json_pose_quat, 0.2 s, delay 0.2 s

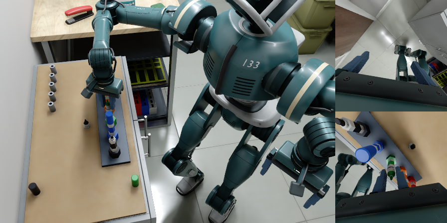R 380 -290 136, 0 0 -100, 47 -88 0, 24. L 298 320 277, 0 0 -100, 0 -100 0, 110. Base. Camera 751 322 939, -48 -43 -77, -70 71 4
{"right": {"position": [0.380, -0.290, 0.136], "rotation": [0.001, 0.970, 0.243, 0.001], "gripper": 0.024}, "left": {"position": [0.298, 0.320, 0.277], "rotation": [0.000, 1.000, 0.000, 0.000], "gripper": 0.110}, "base": [0.000, 0.000, 0.000]}

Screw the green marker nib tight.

{"right": {"rotation": [0.000, 0.765, 0.644, 0.001]}, "left": {"position": [0.298, 0.320, 0.276]}}
